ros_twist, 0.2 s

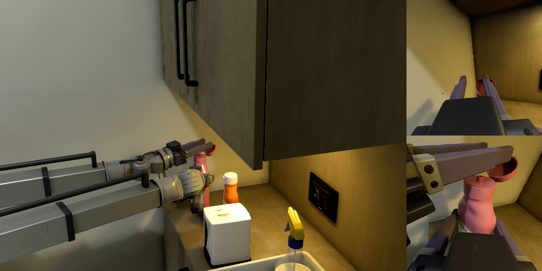R 906 282 117, 39 85 -35, 91 -41 0, 62. L 929 301 222, 94 32 9, 32 -95 0, 32. Camera 539 -1026 744, 26 90 -34, 96 -28 -2

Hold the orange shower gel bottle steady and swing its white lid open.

right_twist: {linear: {x: 0.000, y: 0.000, z: 0.000}, angular: {x: 0.00, y: 0.00, z: 0.00}}
right_gripper: {position: 0.053}
left_twist: {linear: {x: 0.000, y: 0.000, z: 0.000}, angular: {x: 0.00, y: 0.00, z: 0.00}}
left_gripper: {position: 0.032}
